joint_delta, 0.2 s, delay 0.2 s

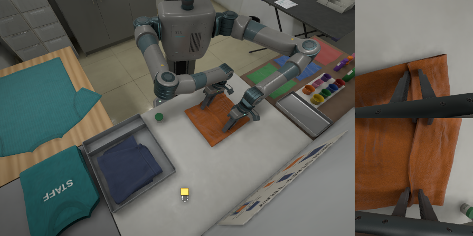R joints 91 -6 -102 109 -93 98 -90, 423 70 827, 14 -30 -94, 40 -85 34, 26. L joints 96 45 -110 112 -92 55 -88, 593 158 827, 14 -31 -94, 40 -85 33, 26. Torso joints 623. Base. Camera 1015 -195 1715, -51 8 -85, 14 99 1

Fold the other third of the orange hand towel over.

R499503502502499497499500 L501498498499501505500500 B500500500
